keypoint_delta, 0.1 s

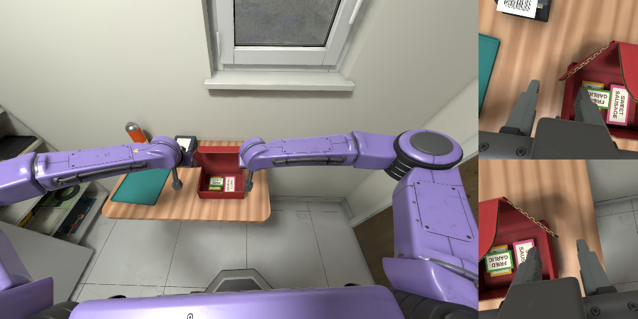R 48 511 397, 1 87 50, 100 0 -2, 46. L -206 512 403, 1 87 50, 100 0 -2, 47. Base. Camera 675, 0 77 64, 100 0 0

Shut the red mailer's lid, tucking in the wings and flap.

R549502515497498500497498504 L452501518503500498504500503 B500500500
